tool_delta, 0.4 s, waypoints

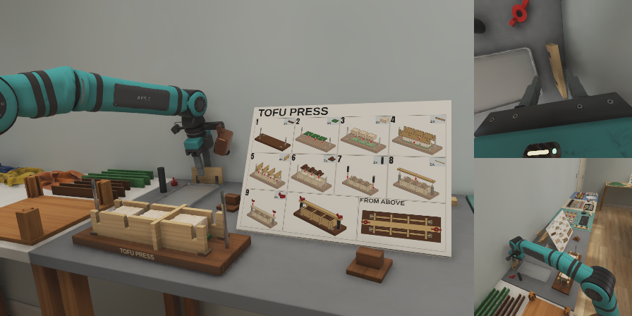R -129 275 1130, 8 97 24, 32 -25 91, 49. Base. Camera 1185, -2 22 98, 100 7 0

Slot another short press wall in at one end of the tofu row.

R500500500499500500452 B500500500
